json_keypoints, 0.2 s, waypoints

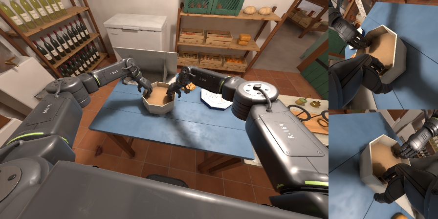R 609 37 80, 11 -20 -97, 2 98 -20, 39, tips 13 13 104, 18 65 106, 4 65 105, -10 66 102, -24 67 92. L 609 239 80, 11 22 -97, 0 98 22, 39, tips 12 -13 104, 17 -65 105, 3 -65 105, -11 -66 102, -23 -68 92. Base. Camera 128 15 599, 58 11 -81, 18 -98 0
{"right": {"points": [595.3, 61.0, 196.8, 608.0, 8.2, 85.8, 609.5, 66.4, 74.1], "thumb": [12.7, 12.9, 104.3], "index": [17.9, 64.8, 105.6], "middle": [3.6, 65.1, 105.2], "ring": [-10.5, 65.9, 102.2], "little": [-23.6, 67.2, 92.0]}, "left": {"points": [595.9, 212.9, 196.4, 609.0, 267.9, 86.5, 609.3, 210.2, 73.5], "thumb": [12.2, -12.9, 104.2], "index": [17.3, -64.6, 105.2], "middle": [3.3, -64.7, 105.3], "ring": [-10.6, -66.0, 102.4], "little": [-23.2, -67.9, 92.1]}, "base": [0.0, 0.0, 0.000]}

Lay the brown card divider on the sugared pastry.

{"right": {"points": [594.9, 60.4, 192.3, 607.7, 8.7, 81.1, 609.1, 64.2, 69.9], "thumb": [12.7, 12.7, 104.3], "index": [17.4, 61.2, 105.0], "middle": [3.7, 63.4, 104.9], "ring": [-10.5, 65.8, 102.1]}, "left": {"points": [595.9, 213.4, 192.9, 609.2, 267.7, 82.9, 609.5, 211.9, 70.3], "thumb": [12.1, -12.8, 104.2], "index": [16.8, -61.9, 105.1], "middle": [3.3, -63.3, 105.0], "ring": [-10.6, -66.2, 102.4], "little": [-23.1, -68.6, 92.0]}, "base": [0.1, 0.2, 0.000]}
